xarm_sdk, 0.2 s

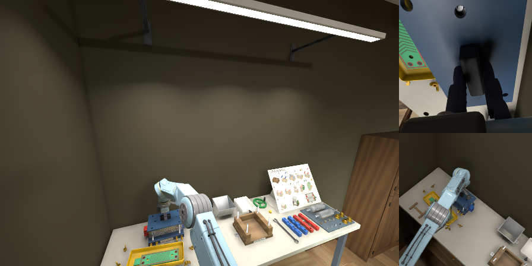R 728 162 122, 0 -1 -100, 100 -1 0, 17. Base. Camera 30 159 773, 94 -27 -21, -28 -96 0
arm.set_servo_cartesian([728.2, 161.7, 122.1, 179.9, 0.3, 89.5])
arm.set_gripper_position(206)
base.move(0.0, 0.0, 0.0)

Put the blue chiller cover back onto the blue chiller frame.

arm.set_servo_cartesian([728.3, 162.1, 123.5, 179.7, 0.5, 89.8])
arm.set_gripper_position(0)
